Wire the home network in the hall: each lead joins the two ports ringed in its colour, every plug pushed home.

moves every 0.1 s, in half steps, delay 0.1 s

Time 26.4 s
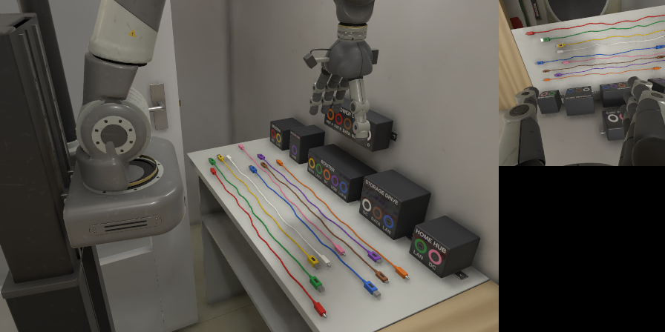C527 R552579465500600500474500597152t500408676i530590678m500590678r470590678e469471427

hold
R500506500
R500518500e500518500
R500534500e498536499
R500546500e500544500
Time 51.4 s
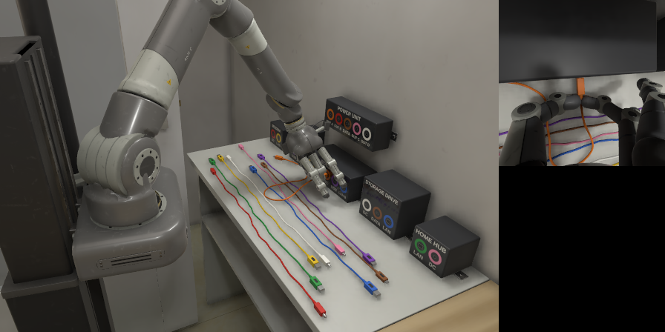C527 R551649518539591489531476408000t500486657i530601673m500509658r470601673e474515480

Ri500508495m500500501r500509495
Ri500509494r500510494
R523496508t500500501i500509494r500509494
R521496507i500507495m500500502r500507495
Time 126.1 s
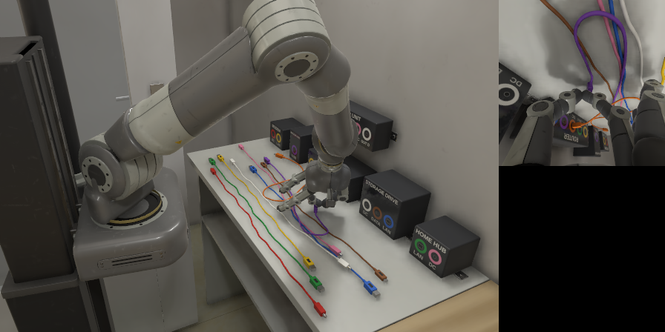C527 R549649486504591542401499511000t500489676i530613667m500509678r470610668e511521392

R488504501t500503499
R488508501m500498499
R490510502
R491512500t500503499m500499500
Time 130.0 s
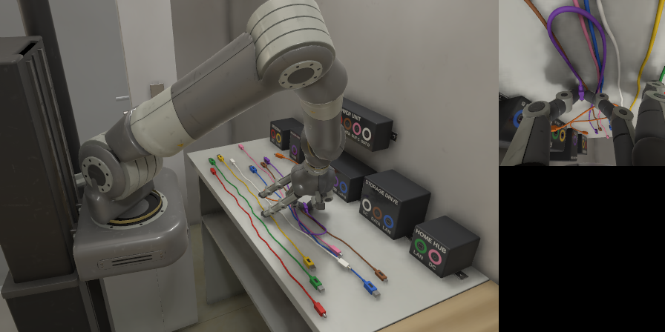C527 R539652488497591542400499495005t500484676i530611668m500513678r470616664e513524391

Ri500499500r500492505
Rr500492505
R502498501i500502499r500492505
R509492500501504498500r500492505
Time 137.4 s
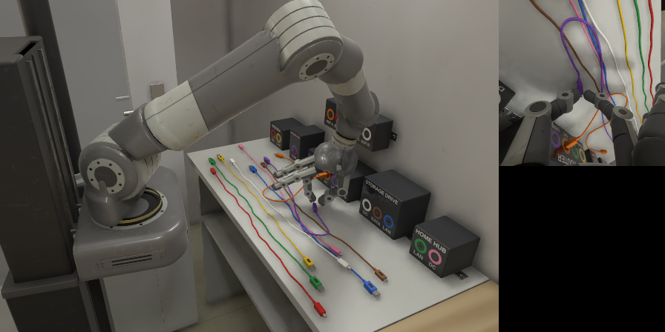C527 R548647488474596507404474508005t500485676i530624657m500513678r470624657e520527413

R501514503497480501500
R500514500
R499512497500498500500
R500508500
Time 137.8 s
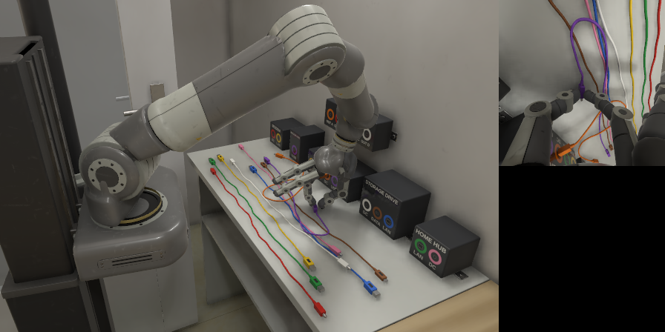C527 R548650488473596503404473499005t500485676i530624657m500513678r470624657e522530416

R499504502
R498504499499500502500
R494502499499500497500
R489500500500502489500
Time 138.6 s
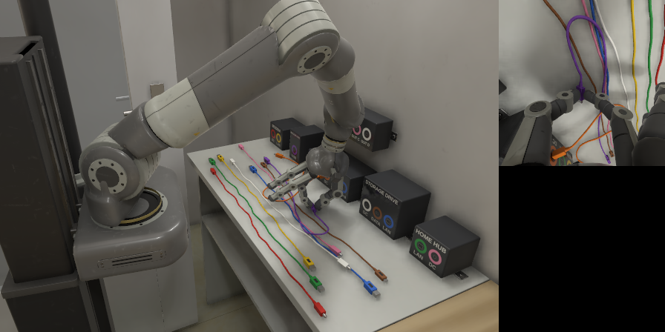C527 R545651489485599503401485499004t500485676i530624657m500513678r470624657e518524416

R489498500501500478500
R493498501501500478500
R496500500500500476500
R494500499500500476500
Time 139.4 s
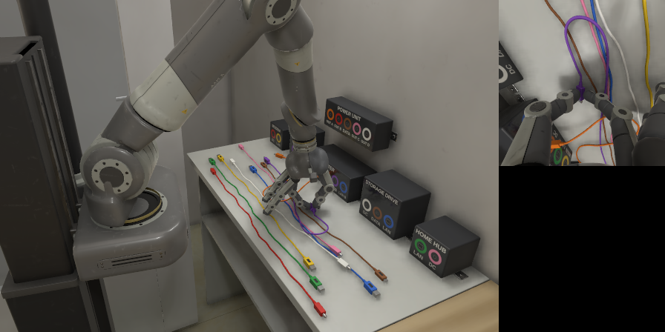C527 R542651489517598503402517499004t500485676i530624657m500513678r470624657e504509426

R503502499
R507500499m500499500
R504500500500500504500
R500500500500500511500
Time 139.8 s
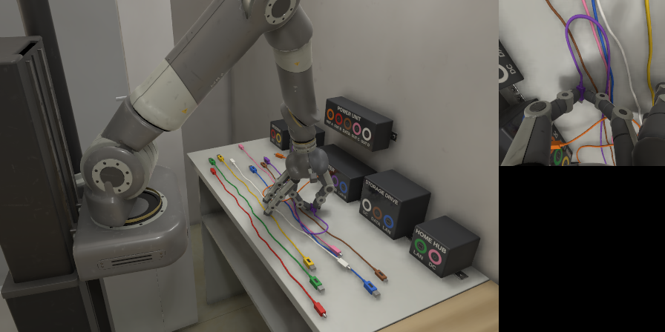C527 R543651489516599503401516499005t500485676i530624657m500513678r470624657e505510425

R501500498500500520500
R500500500501500527500
R497498501500500524500
R491498500500500515500
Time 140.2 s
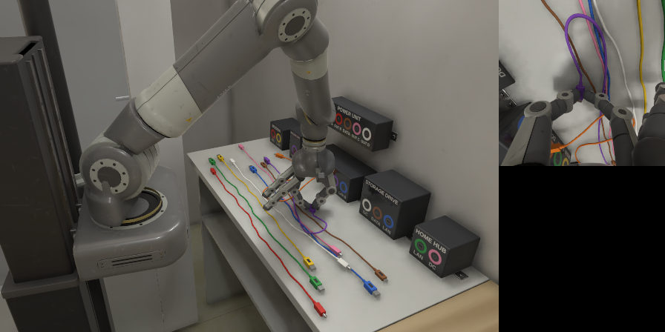C527 R542651489499600503400499499004t500485676i530624657m500512678r470624657e512516420

R493500501501500507500t500500499
hold
hold
hold
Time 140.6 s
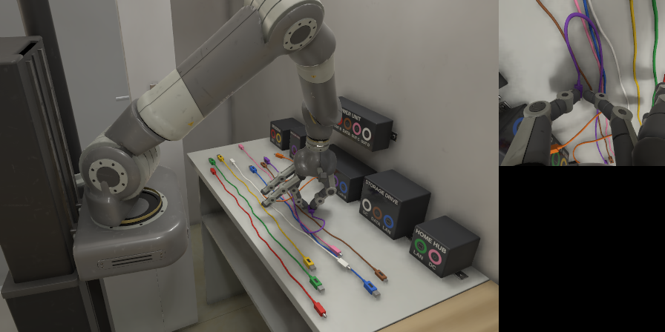C527 R541651489496600504400496499004t500485675i530624657m500512678r470624657e513517418

hold
R500498500
hold
R498496499t500500501
R501496498
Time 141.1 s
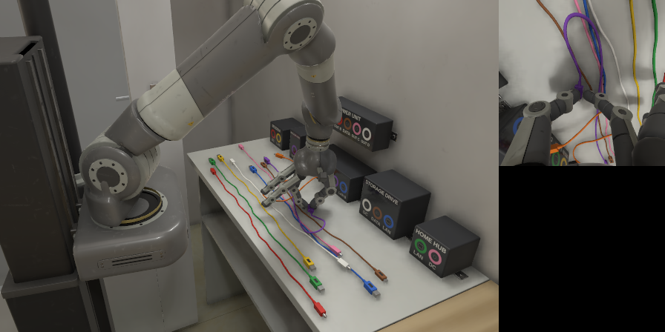C527 R541651489496600504400496499004t500485675i530624657m500512678r470624657e512517418

hold
R500500500
hold
hold
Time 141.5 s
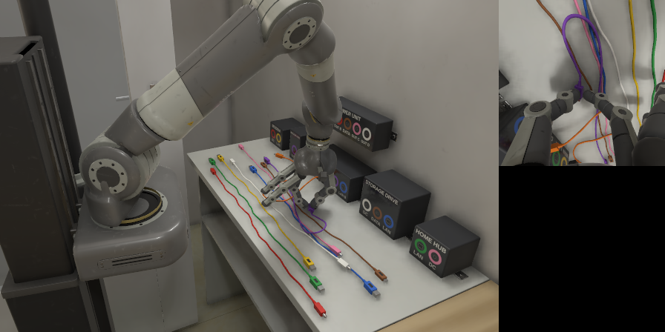C527 R541650489496600504400496499004t500485676i530624657m500512678r470624657e512517418

hold
R504498500
R509494500
R511490500
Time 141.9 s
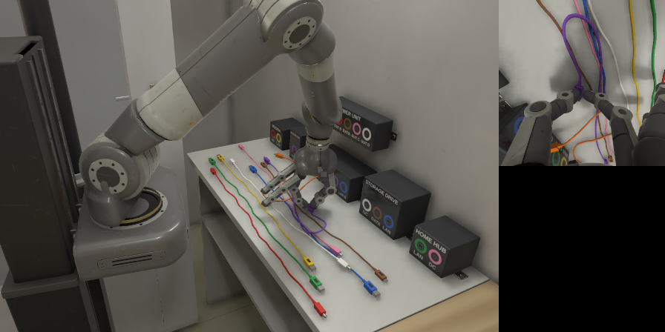C527 R542650489496600504400496499004t500485676i530624657m500512678r470624657e512517418

R511486500497500501500
R509478500493500506500
R507472499489500510500
R513476499486500511500
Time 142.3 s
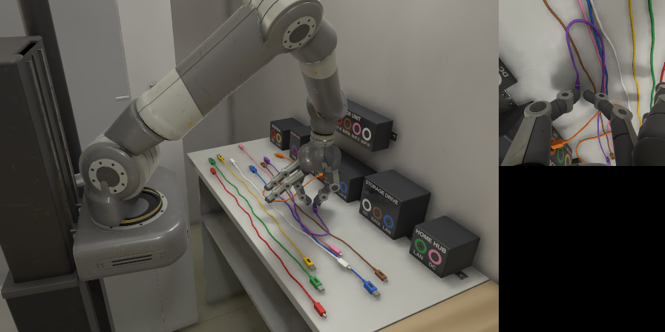C527 R544646488493600500400493499004t500485676i530624657m500512678r470624657e512517419

R519480502486500511500
R514488502490500508500
R504494500
R498498499497500501500
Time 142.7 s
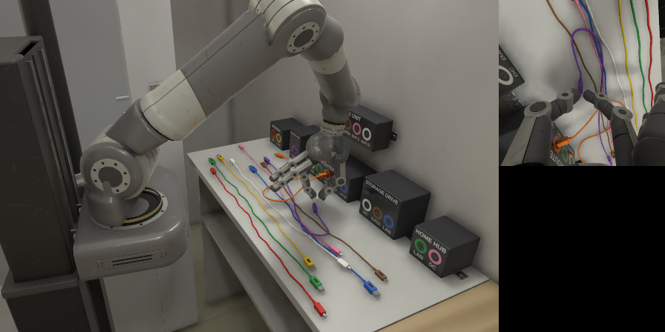C527 R547642488486599492401486500004t500485676i530624657m500512678r470624657e514519423

R500498500
hold
hold
Rr500494505
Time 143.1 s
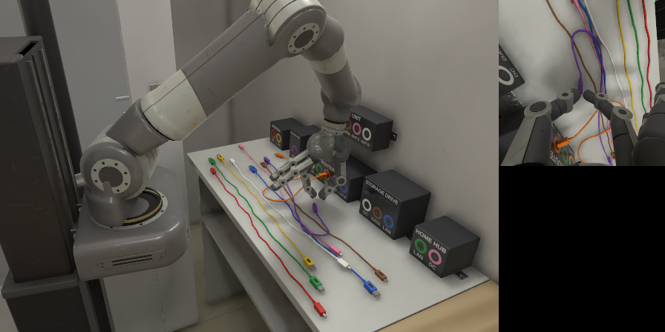C527 R547642488486599491401486500004t500485676i530624657m500512678r470624657e514520423

Rr500483513
Rr500483513
Rr500482512
Rr500481510
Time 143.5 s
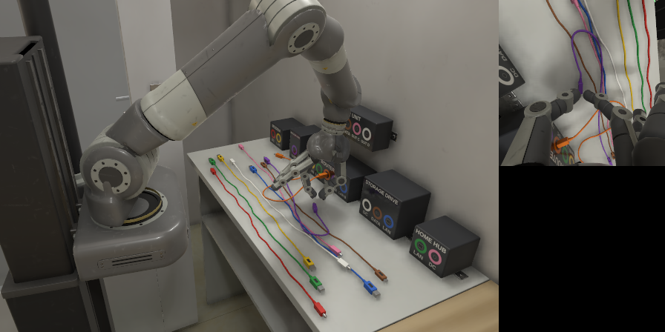C527 R547642488486599491401486500004t500485676i530624657m500512678r470607670e514519423

Rr500481510
Rr500480508
Rr500480507
Rr500480506
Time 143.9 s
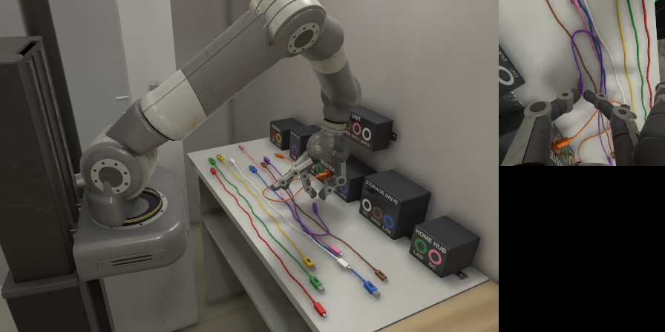C527 R547642488486599491401486500004t500485676i530624657m500512678r470582682e514519423

Rr500479505
Rr500479504
Rr500479502
Rr500507497
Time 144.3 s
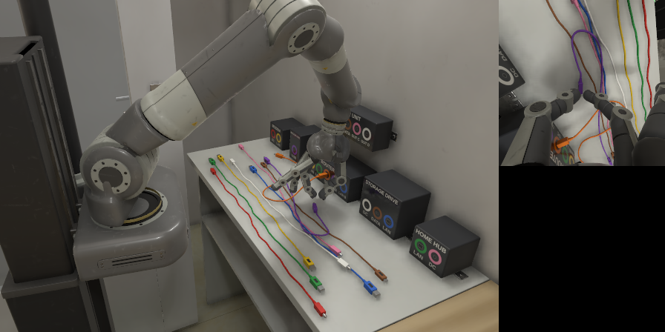C527 R547642488486599491401486500004t500485676i530624657m500512678r470557687e514519423

Rr500498499
Rr500479500
Rr500479501
Rr500479499
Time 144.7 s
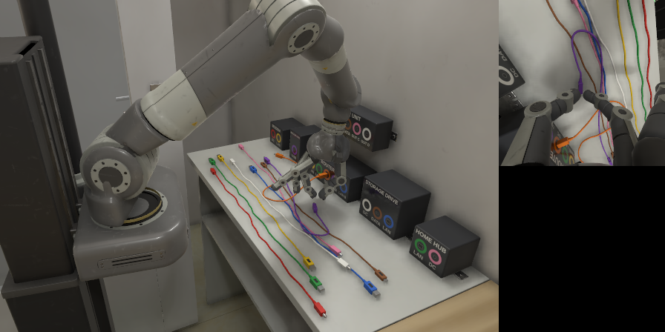C527 R547642488486599491401486500004t500485676i530624657m500512678r470543687e514519423

Rr500480497
Rr500480497
Rr500480495
Rr500481494
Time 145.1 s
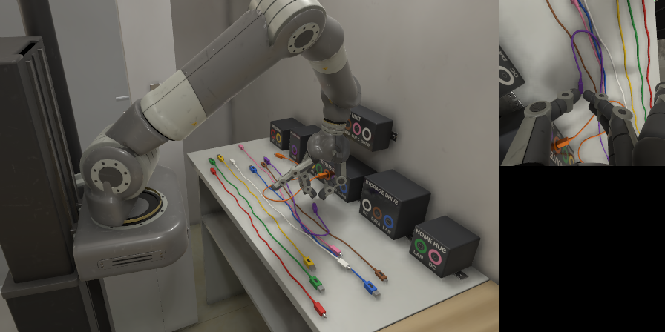C527 R547642488486599491401486500004t500485676i530624657m500512678r470520683e514519423

Rr500481493
Rr500482492
Rr500485492
Rr500489493
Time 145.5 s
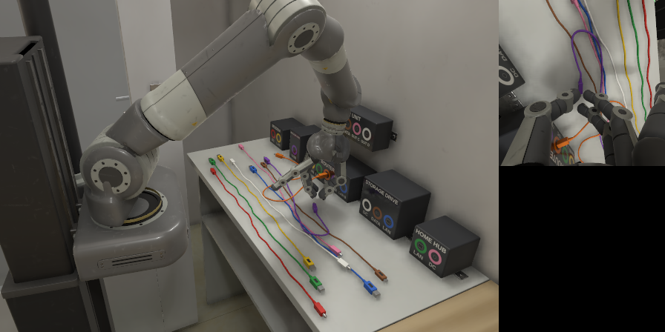C527 R547642488486599491401486500004t500485676i530624657m500512678r470498674e514519423

R500502500r500493494
R501510498502500505500r500495495
R502520496504498511500r500496495
R502524495503498512500r500496495
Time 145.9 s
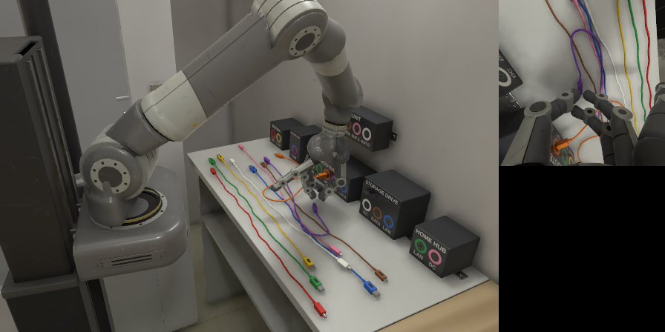C527 R547644488482598493402482499004t500485676i530624657m500512678r470490667e517522423

R502522496503498512500r500496495
R502516496502498510500r500496495
R502512496501500507500r500497495
R501506498r500497495
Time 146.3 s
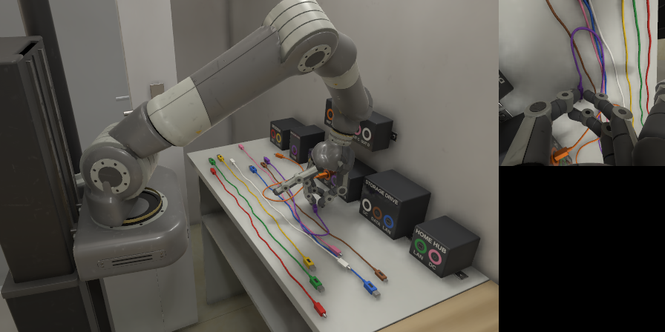C527 R547648487475597494403474498004t500485676i530624657m500512678r470485660e520527422

R500502500501500503500r500498495
Rr500498495
Rr500498495
Rr500498494
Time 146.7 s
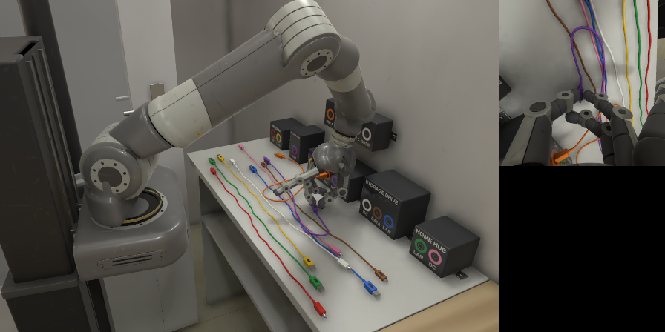C527 R547648487473596494404473498004t500485676i530624657m500512678r470482653e521528421

Rr500498494
Rr500498494
Rr500499494
R500502500r500499494
R500504500500502500500r500499495
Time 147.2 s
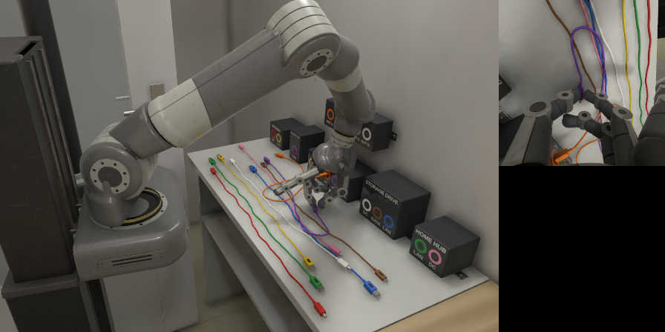C527 R547648487473596494404473498004t500485676i530624657m500512678r470479643e521528422

R500508500500506500500
R498510499
R498508499
R500506500
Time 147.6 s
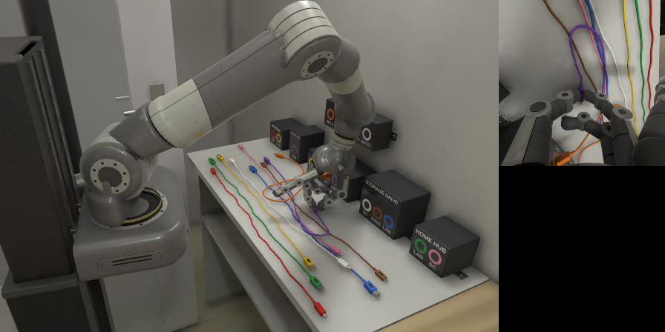C527 R547650487473596495404473501004t500485676i530624657m500512678r470479641e521529421

R497504501
R487502501500500491500
R478500501500500480500
R480498500500500476500
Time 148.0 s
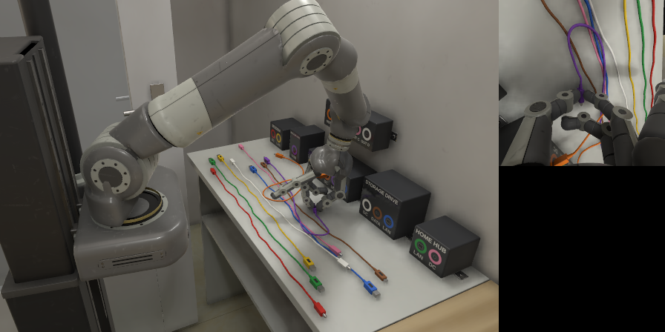C527 R545651488480598495402480501004t500485676i530624657m500512678r470479641e519525422

R489498500500500476500
R494498499500500476500
R493498501501500478500
R493500501499500478500
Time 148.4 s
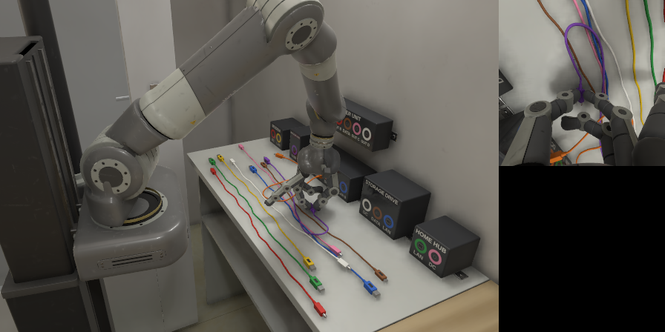C527 R543650488498600495400498501004t500485676i530624657m500512678r470479641e512517424

R495502498500500476500
R494500499500500476500
R494500499499500478500
R495504502
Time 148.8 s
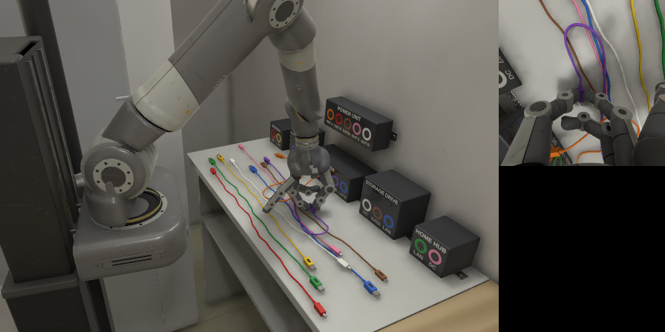C527 R542651487516599495401516501004t500485676i530624657m500512678r470479641e504510430

R497504501
R503502497
R507500499
R504500500500500504500
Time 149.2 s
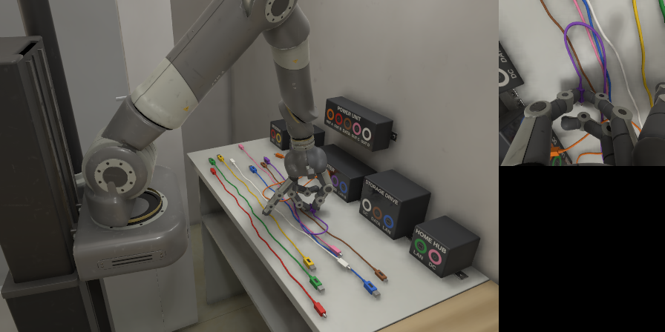C527 R543651487517598495401517501004t500485676i530624657m500512678r470479641e504510431

R500500500500500511500
R500500500500500520500
R498500499501500527500
R496500498502500525500
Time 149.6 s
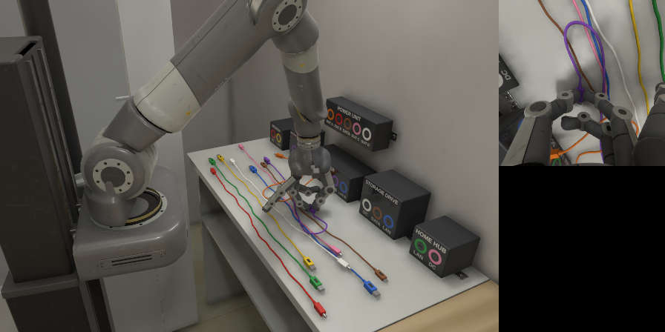C527 R542651487503600495400504501004t500485676i530624657m500512678r470479641e509514426

R493500501502500516500
R493500501
R497500501499500502500
R498502499
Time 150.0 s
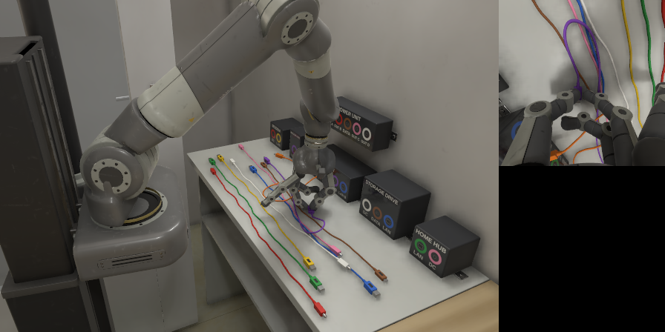C527 R541651488496600495400496501004t500485676i530624657m500512678r470479641e512516424

hold
Rr500505509
Rr500510511
Rr500510511
Rr500508509
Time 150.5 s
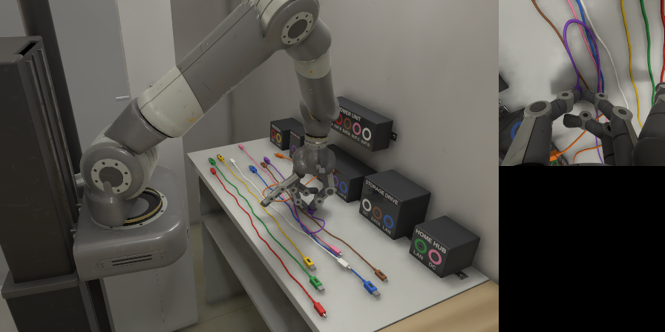C527 R541651488496600495400496501004t500485676i530624657m500512678r470485650e512516424

Rr500505507
Rr500503506
Rr500503506
Rr500503505
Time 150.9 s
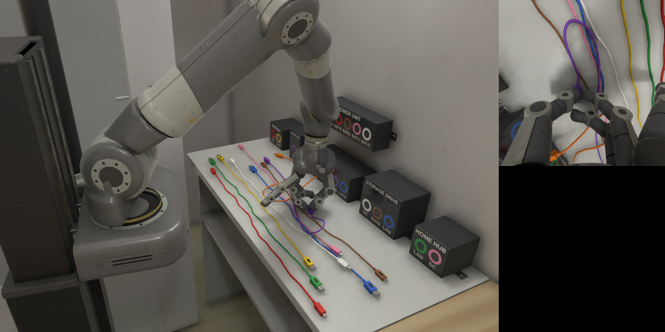C527 R541651488496600495400496501004t500485676i530624657m500512678r470493662e512516424

Rr500504505
Rr500504505
Rr500504505
Rr500503505
Rr500503504
hold
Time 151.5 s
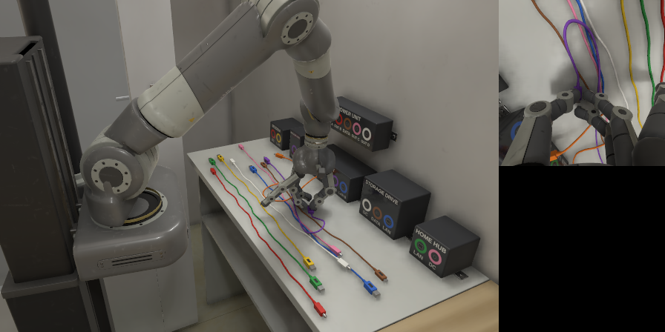C527 R541651488496600495400496501004t500485676i530624657m500512678r470499670e512516424

hold
R501504498
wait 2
R498504499t500507498m500508500
Rt500512495
Rt500517493
R500502500t500515493
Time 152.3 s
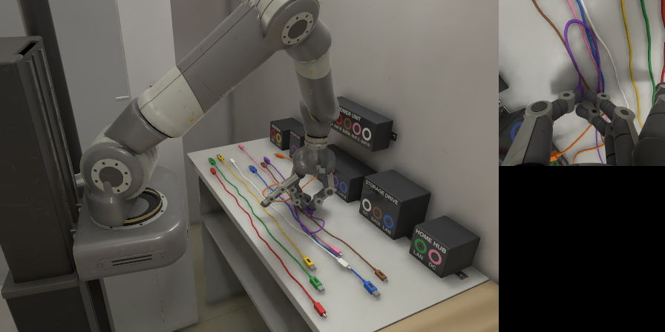C527 R541651487496600495400496501002t500493673i530624657m500519678r470500670e512517424

Rt500504498
Rt500496501m500498498
Rt500488504m500495497
Rt500483506m500493497
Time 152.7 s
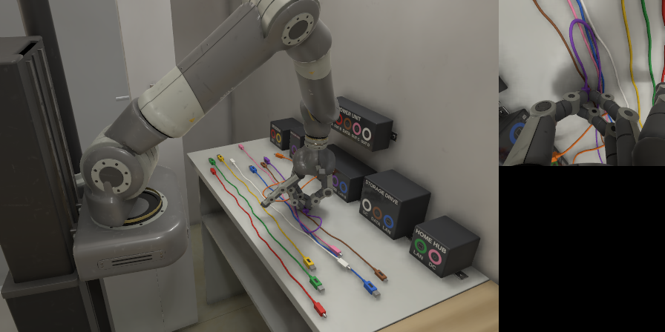C527 R541651488496600495400496501002t500496672i530624657m500522678r470500670e512517424

Rt500490504m500497500
Rt500498501m500501501
Rt500506499m500503502
Rt500506498
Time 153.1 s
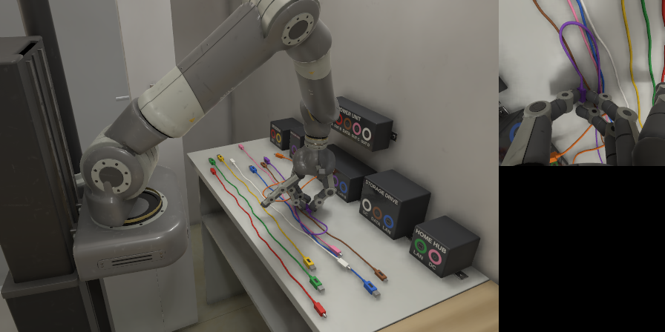C527 R541651488496600495400496501009t500486676i530624657m500519677r470500670e512517424

hold
hold
hold
R501500498509500500500
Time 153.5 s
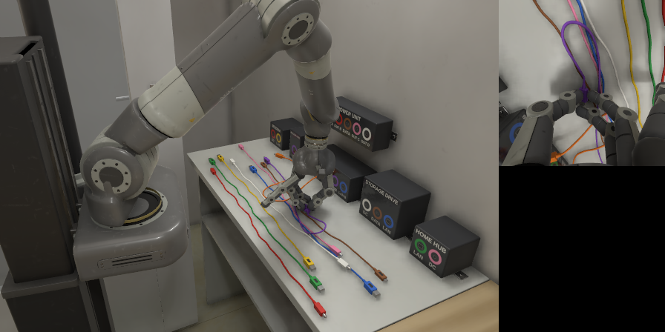C527 R541651488496600495400496501006t500491674i530624657m500520678r470500670e512517424

R500500496518500499500
R501498494520502500500
R499498497520502500500e503502451
R500500500513500499500
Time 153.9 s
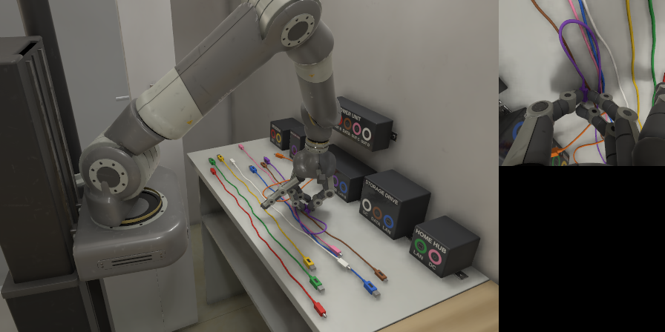C527 R541651487496600507400496501006t500491674i530624657m500520678r470500670e512516415

hold
hold
hold
hold
